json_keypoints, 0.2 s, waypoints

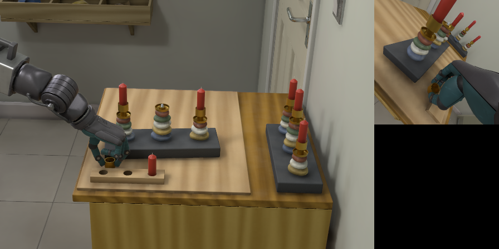R 624 -147 838, -1 0 -100, 100 9 -1, 20, tips 15 28 122, 24 64 123, 6 64 123, -8 30 76, -18 31 67. Base. Camera 639 -1483 1667, 12 87 -48, 99 -12 3
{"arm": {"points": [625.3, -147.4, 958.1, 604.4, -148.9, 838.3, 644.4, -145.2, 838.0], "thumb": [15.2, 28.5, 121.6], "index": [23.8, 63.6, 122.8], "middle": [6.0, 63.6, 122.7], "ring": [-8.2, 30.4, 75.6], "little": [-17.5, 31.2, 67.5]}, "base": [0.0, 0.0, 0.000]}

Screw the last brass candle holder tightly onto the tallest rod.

{"arm": {"points": [625.4, -147.5, 958.2, 611.8, -148.3, 838.3, 637.0, -145.8, 838.2], "thumb": [16.2, 41.5, 117.6], "index": [22.7, 55.6, 120.8], "middle": [6.0, 56.6, 119.7], "ring": [-8.2, 29.4, 71.6], "little": [-15.5, 31.2, 63.5]}, "base": [-0.1, 0.0, 0.000]}
